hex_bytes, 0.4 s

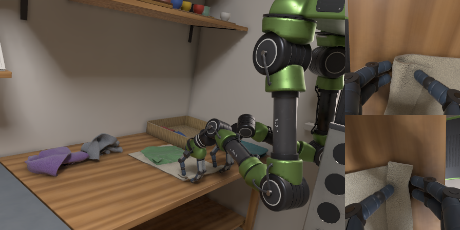R 275 512 1275, -7 99 7, 69 10 -72, 26, tips 0 -22 146, 12 21 147, -12 22 147. L 136 511 1146, -8 99 6, -78 -10 61, 35, tips 0 26 145, 12 -25 147, -12 -25 147. Base. Camera 533, 3 23 97, 99 -13 0

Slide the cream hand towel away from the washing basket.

7FA807825800800800D7A8007F88088007FB80F80080180F8047FD824800800800ECC80073F7C88008937E18008937E1800800800
